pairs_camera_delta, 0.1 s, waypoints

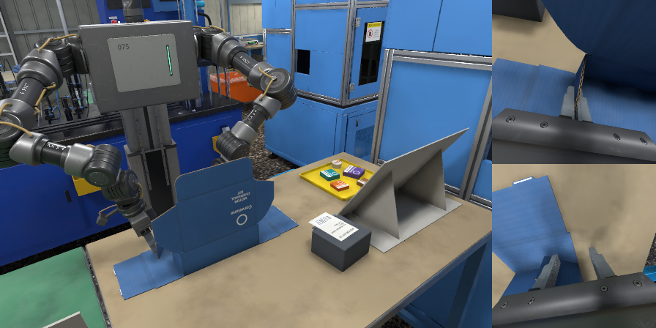R -276 229 953, 25 84 49, -51 -32 80, 55. L 14 203 994, 36 92 -16, -85 26 -46, 2. Base. Camera 633, -4 -90 -43

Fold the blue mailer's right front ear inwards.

R: position x=+17 y=-2 z=+2 rotation rx=-0.5 ry=+0.0 rz=-0.3 grip=+1 | L: position x=+1 y=+8 z=+3 rotation rx=+2.2 ry=-0.1 rz=+1.3 grip=-1 | base forward=+0 left=+0 turn_left=+0.0
